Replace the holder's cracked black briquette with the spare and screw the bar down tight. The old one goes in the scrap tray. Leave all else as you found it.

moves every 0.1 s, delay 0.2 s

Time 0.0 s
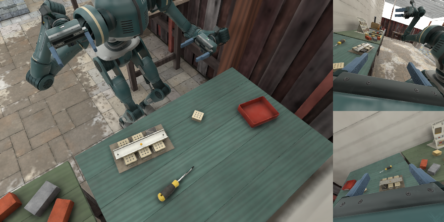C554 R430615391548528417413512453110e368662415 L531663455416506447447497584110e547695543

hold
R500498500 L500498500
R500492500e500492500 L500492500e500492500
R500484500e501485500 L500484500e500483500
R500478500e500477500 L500477500e500478500
R500473500e498472500 L500473500e502477499
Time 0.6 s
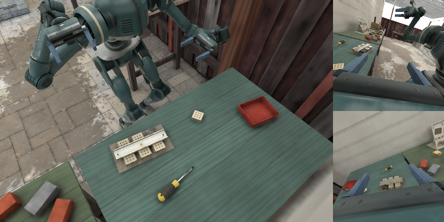C554 R430611391548528417413512453110e368658415 L531659455416506447447497584110e547692543

R500475500e498474500 L500475500e501478499
R500478500e499478500 L500478500e500479500
R500481500e501481500 L500481500e500480501
R500480500e501480500 L500480500e500480500
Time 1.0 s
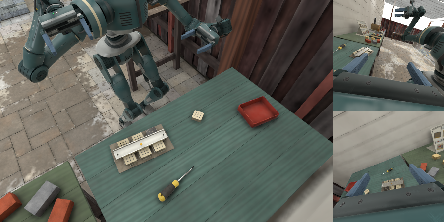C554 R430602391548529417413512453110e367649415 L531649455416506447447497584110e548685543

R500480500e500480500 L500480500e500480500
R500480500e500480500 L500480500e500480500
R500483500e501483500 L500483500e499481501
R500489500e503491501 L500489500e497484502
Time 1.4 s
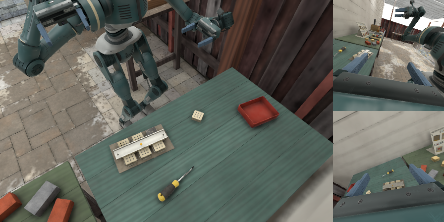C554 R430593391548529417413512453110e367641415 L531641455416506447447497584110e548676543

hold
hold
hold
hold
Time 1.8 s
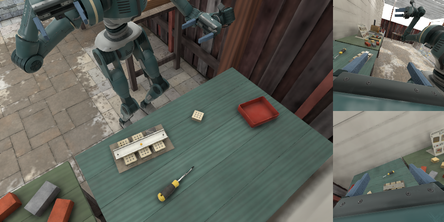C554 R430589391548529417413512453110e368636415 L531637455416506447447497584110e547669544

hold
B501500498
B503502492
B506505483
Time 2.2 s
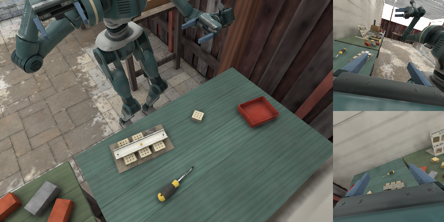C554 R430589391548529417413512453110e368636415 L531637455416506447447497584110e547670543

B510508472
B514511461
B518513451
B520514444
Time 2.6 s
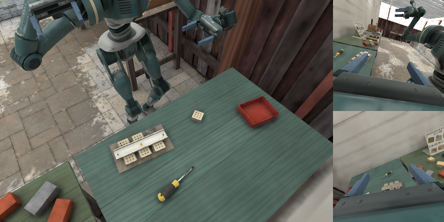C554 R426589392543528414410512458110e366636418 L530637449412506452452497588110e551670538

B523516436
L500500500 B526518430
B528519425
B529520422
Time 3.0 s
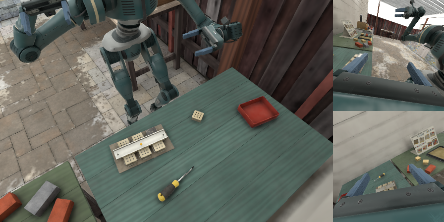C554 R414589395528528408404512475110e360636431 L527637433405506468468497595110e562670519

B529520420
B530520419
B530520420
B529520422
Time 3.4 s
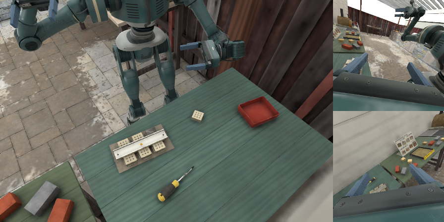C554 R400589402506528404401512498110e356636449 L518637414401506491491497600110e573670489

B527519426
B524517432
B523516437
B520514446
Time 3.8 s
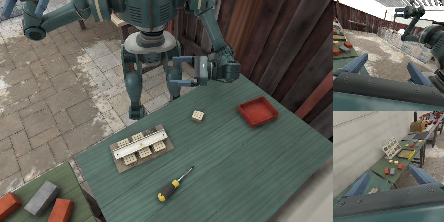C554 R386589414481528406403512523110e356636473 L504637395402506517516497599110e575670450

B517512454
B513510462
B509507473
B506504484
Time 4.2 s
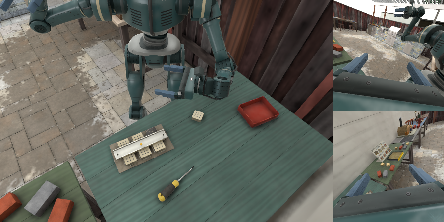C554 R380589422468529410408512536110e359636485 L494637386405506530530496595110e573670431

B502502494
hold
hold
hold
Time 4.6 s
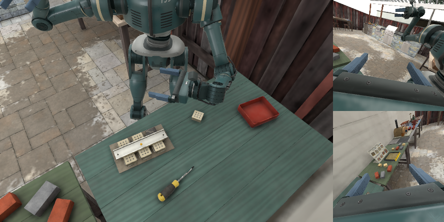C554 R379589423465529411409512539110e360636487 L492637384406506533533496594110e572670427

hold
hold
L500500499
L499502496498498500500
L497504492497496499500
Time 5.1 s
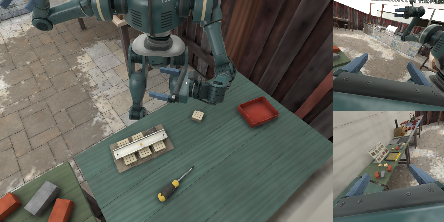C554 R379589424465529411409512539110e360636487 L492637385406506533533497594110e572670427

L497505488495494499500
L496506484493493499500
L496508479491491498500
L496510475489489497500
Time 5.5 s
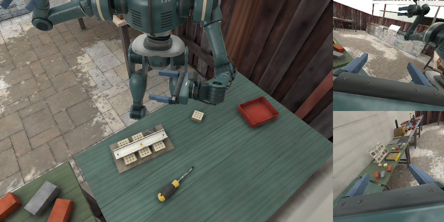C554 R379589424465528411409512539110e360636487 L491638381404508528528501596110e572670427

L498512471488487497500
L499513467485486496500
L501514463483485494500
L503513460481484493500
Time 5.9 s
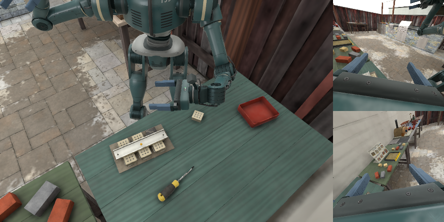C554 R379589424465528411409512539110e360636487 L490642371402514511513515598110e571669426

L507513457478483492500e497501499
L511513454475483490500e496501499
L515511452473482487500e497500499
L519508451471482485500e498499498
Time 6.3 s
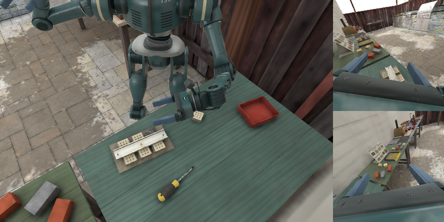C554 R379589424465528411409512539110e360636487 L491649352405523478491546588110e570669426

L523505452470482482500e498499498
L527502452468482479500e498499498
L530497455466483477500e497500499
L533492458464484474500e497500499
